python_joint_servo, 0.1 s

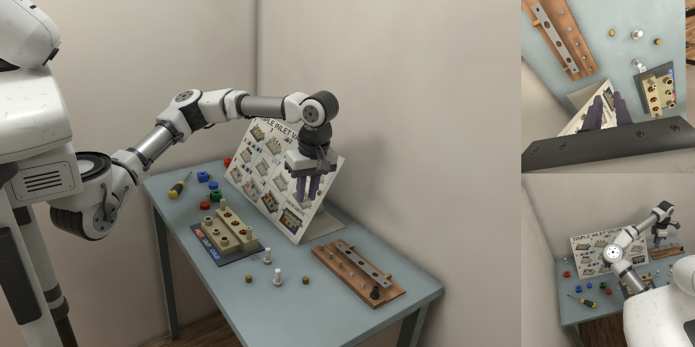R joints -33 109 78 97 72 104 32, 706 -142 175, 1 10 -100, -98 18 1, 21. Torso joints 545. Base. Camera 208 -750 646, 46 75 -47, 86 -51 1
arm.servo_j([-0.567, 1.899, 1.356, 1.695, 1.256, 1.818, 0.564])
arm.gripper.move(0.021)
torso.move(0.545)
base.move(0.000, 0.000, 0.000)

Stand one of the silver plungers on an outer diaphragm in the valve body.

arm.servo_j([-0.514, 1.822, 1.411, 1.627, 1.317, 1.734, 0.598])
